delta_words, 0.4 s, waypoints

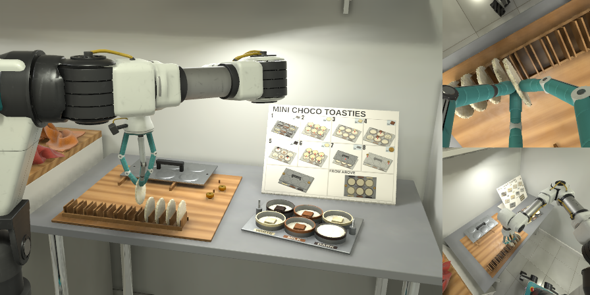R -217 531 1256, 0 100 0, -32 0 95, 3, tips 0 -7 199, 9 5 200, -5 2 199. Base. Camera 1421, 0 32 95, 100 -1 0

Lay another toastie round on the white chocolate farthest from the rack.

R right 87 up 46 away 1 tipnear 5 ccw 27 tipright 4 close 3t500504499i491495497m506498498 B500500500
